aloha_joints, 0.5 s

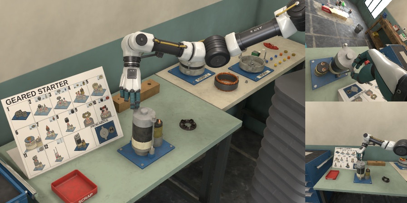R joints 45 31 58 58 -95 -71, 552 -402 207, 0 0 -100, 49 87 0, 15, tips 15 31 124, 24 62 125, 7 62 125, -10 40 66, -22 39 60. Torso joints 449. Base. Camera 1197 760 1107, -44 -71 -56, -86 50 5
[0.790, 0.537, 1.010, 1.015, -1.664, -1.231, 0.16, 0.015, 0.031, 0.124, 0.024, 0.062, 0.125, 0.007, 0.062, 0.125, -0.010, 0.040, 0.066, -0.022, 0.039, 0.060, 0.449, 0.000, 0.000, 0.000]

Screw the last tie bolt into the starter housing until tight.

[0.826, 0.527, 0.955, 1.001, -1.692, -1.294, 0.15, 0.015, 0.034, 0.124, 0.024, 0.060, 0.125, 0.007, 0.059, 0.125, -0.009, 0.040, 0.066, -0.022, 0.039, 0.060, 0.449, 0.000, 0.000, 0.000]
